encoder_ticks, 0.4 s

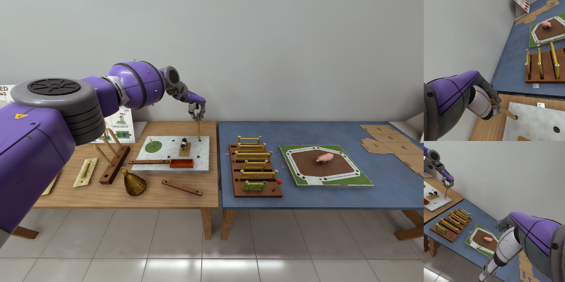R joints -4 83 91 121 102 -115 27, 274 -400 471, 0 0 -100, 100 0 0, 96, tips 15 -12 123, 21 106 124, 4 106 125, -13 107 122. L joints 111 16 -104 42 119 -47 -34, 688 64 173, 0 1 -100, -64 77 0, 4, tips 15 -35 124, 24 -53 125, 6 -54 125, -10 -43 55. Torso joints 460. Base. Head 0 45. Camera 155 0 550, 71 0 -70, 0 -100 0
2006,2989,3080,3427,3209,742,2351,96,15,-12,123,21,106,124,4,106,125,-13,107,122,3315,2226,867,2525,3408,1510,1663,4,15,-35,124,24,-53,125,6,-54,125,-10,-43,55,460,0,0,2048,2049,2556

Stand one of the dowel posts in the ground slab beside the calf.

2006,2989,3080,3426,3209,743,2351,96,15,-12,123,21,106,124,4,106,125,-13,107,122,3295,2234,881,2528,3411,1529,1647,0,16,-45,121,22,-48,123,6,-49,122,-10,-43,55,460,0,0,2048,2049,2556
